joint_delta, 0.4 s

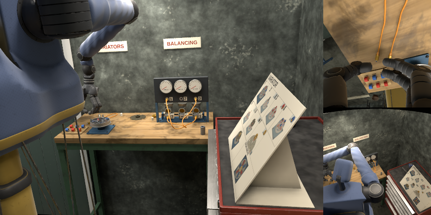R joints 94 -14 -122 75 -58 22 -87, 659 301 64, -19 1 -98, -4 -100 0, 23, tips 0 -23 159, 15 22 160, -15 22 161. Torso joints 865. Base. Camera -548 -873 579, 83 47 -30, 47 -88 -7

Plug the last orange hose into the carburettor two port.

R458495505474483434472501t500499500i500500500m500500500 T501 B500500500
